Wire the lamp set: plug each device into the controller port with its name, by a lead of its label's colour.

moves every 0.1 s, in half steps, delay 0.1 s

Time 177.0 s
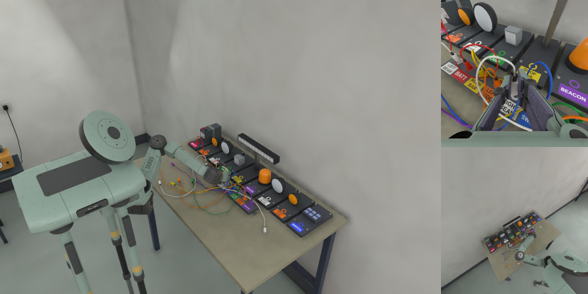C533 R502802638533557575592500460012e409752642

hold
R502502500
hold
hold
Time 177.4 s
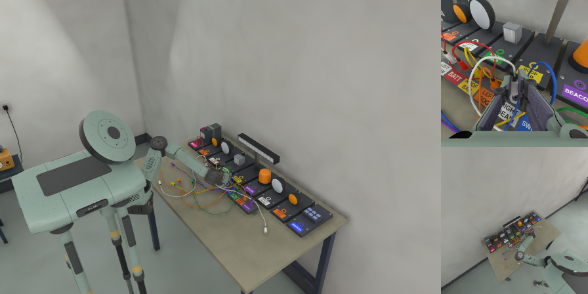C533 R504806640533557575591500459012e409753643

hold
hold
hold
hold
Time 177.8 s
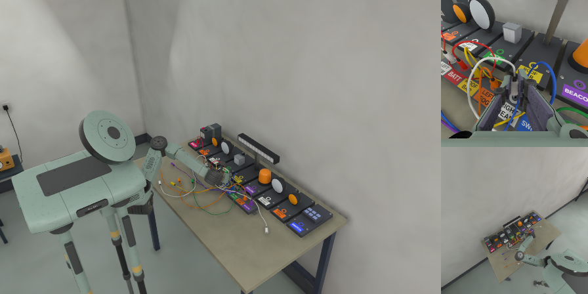C533 R504806640533557575591500459012e409753643

hold
R502508502
R506514502
R506516502
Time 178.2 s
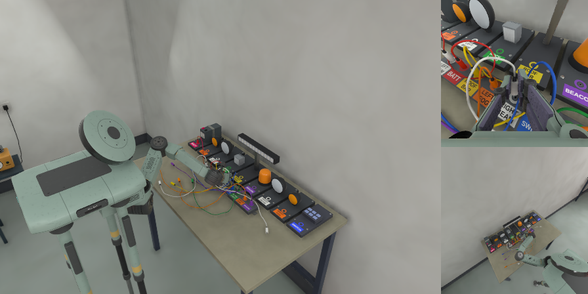C533 R504807640533557575591500459012e410754643

R502514500
R500510500
R498508498
R498508496
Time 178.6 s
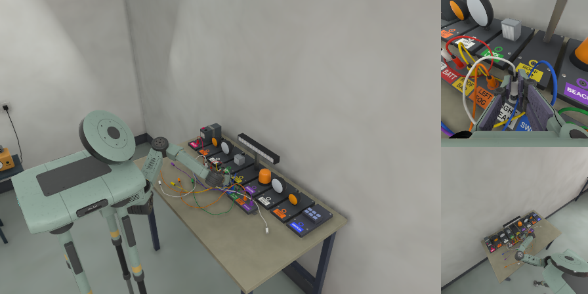C533 R505809640533557575591500459012e411755643

R498508496
R496508492
R494508488
R491508484
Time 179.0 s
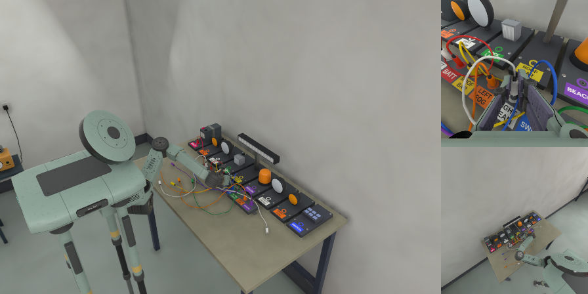C533 R505809640534556576591500459012e411755643

R491508482
R491508482
R491510484
R494510488
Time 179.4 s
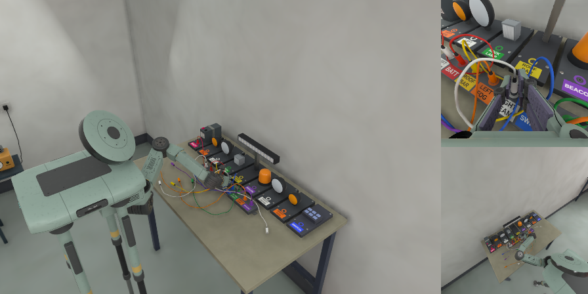C533 R504809638534555576591500459012e412755643

R494510490
R496510494
hold
hold
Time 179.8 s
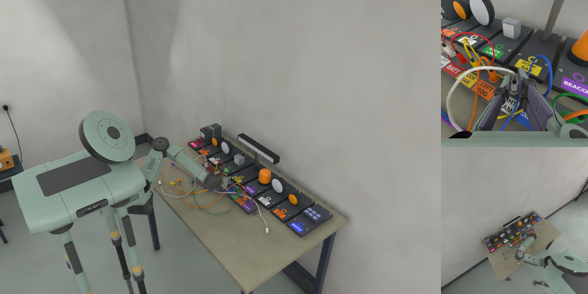C533 R503809636534556576591500459012e412755643

hold
hold
hold
hold
